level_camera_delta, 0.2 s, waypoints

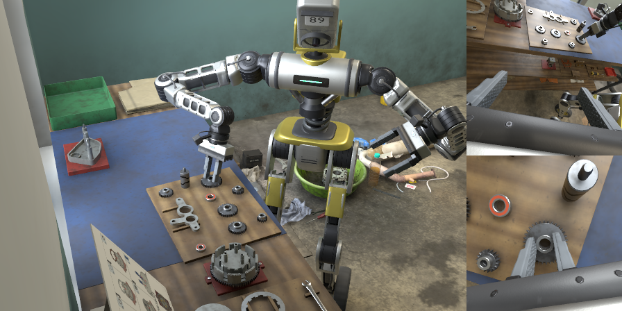R -88 978 1435, -20 95 -25, -79 0 62, 27. L 404 794 1244, -82 57 1, -10 -16 98, 110. Base. Camera 1864, -1 53 85, 100 2 0

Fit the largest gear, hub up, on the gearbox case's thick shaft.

R500495500499499500490 L500500501
